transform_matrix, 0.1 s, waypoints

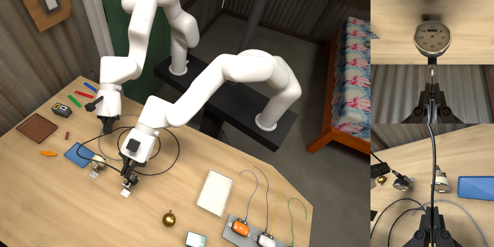R 728 -168 936, 61 46 -64, 33 -89 -32, 4. L 801 31 942, 80 17 -57, -21 98 0, 7. Camera 923 318 1637, -49 -30 -82, -62 78 9
right matrix: 0.717 0.334 0.612 0.728 0.020 -0.887 0.461 -0.168 0.697 -0.318 -0.643 0.936; gripper: 0.004
left matrix: -0.562 -0.206 0.801 0.801 -0.118 0.979 0.169 0.031 -0.819 0.001 -0.574 0.942; gripper: 0.007

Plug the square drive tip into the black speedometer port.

right matrix: 0.718 0.336 0.609 0.728 0.023 -0.886 0.462 -0.168 0.695 -0.319 -0.644 0.936; gripper: 0.000
left matrix: -0.564 -0.208 0.799 0.801 -0.122 0.978 0.169 0.031 -0.817 -0.002 -0.577 0.938; gripper: 0.000
